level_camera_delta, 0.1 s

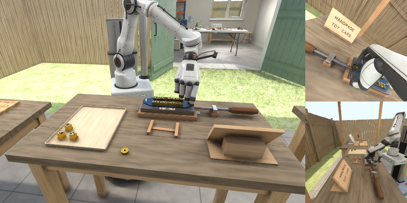R 179 389 715, 0 100 -3, -23 -3 -97, 16, tips 25 41 155, 26 94 157, 9 62 105, -14 58 94, -31 55 84. Base. Camera 1294, 0 47 88, 100 1 0

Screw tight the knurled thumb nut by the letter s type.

R494503494500502500498t499500500i498496499m500500499r500500499l501500500 B499499499
